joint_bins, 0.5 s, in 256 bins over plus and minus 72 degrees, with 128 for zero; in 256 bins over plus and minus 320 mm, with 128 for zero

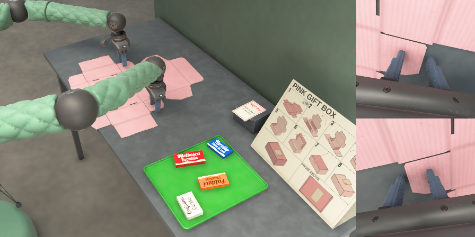R joints 108 29 -122 81 -67 67 -137, 916 -153 15, 0 9 -100, -1 100 9, 41. L joints 88 40 -89 83 92 -85 43, 912 231 15, 1 -9 -100, 0 100 -9, 41. Torso joints 503. Base. Camera 438 -1348 1077, 33 67 -66, 90 -45 -1

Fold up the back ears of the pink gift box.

128 127 129 128 128 128 130 95 128 127 129 128 128 127 130 95 128 128 128 128
